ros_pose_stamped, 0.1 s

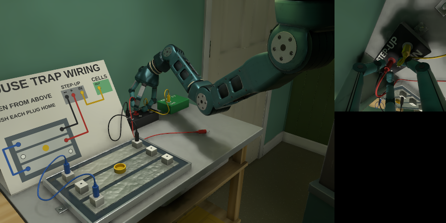R 672 109 73, 2 40 -92, -92 -36 -18, 32, tips 0 -21 153, 25 15 154, -19 11 153. Camera -305 535 510, 80 -46 -40, -50 -87 0
pose: {position: {x: 0.6718, y: 0.1094, z: 0.0733}, orientation: {x: -0.818, y: 0.538, z: 0.102, w: 0.176}}
gripper: {position: 0.0318}
thumb: {thumb_x: 0.0000, thumb_y: -0.0214, thumb_z: 0.1527}
index: {index_x: 0.0253, index_y: 0.0146, index_z: 0.1543}
middle: {middle_x: -0.0190, middle_y: 0.0110, middle_z: 0.1526}

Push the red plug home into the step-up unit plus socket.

pose: {position: {x: 0.6716, y: 0.1130, z: 0.0735}, orientation: {x: -0.827, y: 0.550, z: 0.058, w: 0.098}}
gripper: {position: 0.0272}
thumb: {thumb_x: 0.0000, thumb_y: -0.0214, thumb_z: 0.1530}
index: {index_x: 0.0193, index_y: 0.0106, index_z: 0.1523}
middle: {middle_x: -0.0196, middle_y: 0.0111, middle_z: 0.1521}
